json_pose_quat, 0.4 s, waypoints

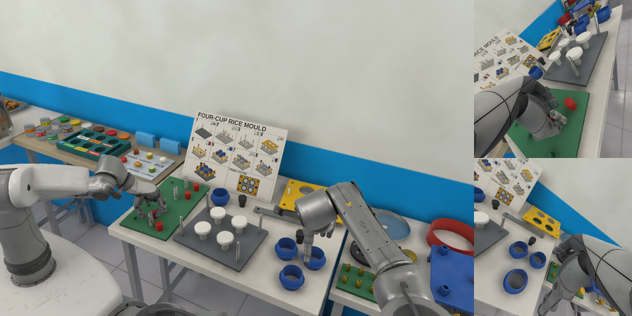R 591 -329 190, 0 0 -100, 100 0 0, 104, tips 9 -10 133, 25 112 135, 7 113 135, -11 113 131. L 556 247 61, 0 0 -100, -82 57 0, 29, tips 15 -28 134, 26 -73 136, 7 -73 135, -11 -43 71. Base. Camera -129 -496 893, 74 43 -52, 51 -86 3
{"right": {"position": [0.591, -0.329, 0.190], "rotation": [0.000, -0.707, -0.707, 0.001], "gripper": 0.104, "thumb": [0.009, -0.010, 0.133], "index": [0.025, 0.112, 0.135], "middle": [0.007, 0.113, 0.135], "ring": [-0.011, 0.113, 0.131]}, "left": {"position": [0.556, 0.247, 0.061], "rotation": [0.002, 0.462, -0.887, -0.001], "gripper": 0.029, "thumb": [0.015, -0.028, 0.134], "index": [0.026, -0.073, 0.136], "middle": [0.007, -0.073, 0.135], "ring": [-0.011, -0.043, 0.071]}, "base": [0.000, 0.000, 0.000]}

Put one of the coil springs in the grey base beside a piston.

{"right": {"rotation": [0.001, -0.707, -0.707, 0.001]}, "left": {"position": [0.556, 0.247, 0.045], "rotation": [0.001, 0.462, -0.887, 0.000], "gripper": 0.015, "thumb": [0.016, -0.033, 0.134], "index": [0.026, -0.064, 0.136], "middle": [0.007, -0.065, 0.135]}}
